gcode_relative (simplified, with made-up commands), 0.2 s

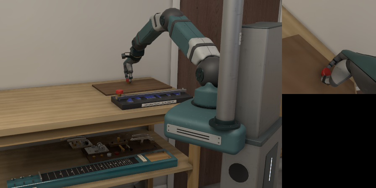R 709 -377 38, 1 -1 -100, 85 -52 1, 15, tips 15 26 124, 16 67 125, 6 44 69. Base. Camera -416 1090 454, 56 -79 -26, -81 -58 1

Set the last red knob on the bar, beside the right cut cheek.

G91 G1 X0.0 Y-0.1 Z3.2 A0.0 B0.0 C0.0 S0.6
M100 (middle) 0.1 0.1 -2.1
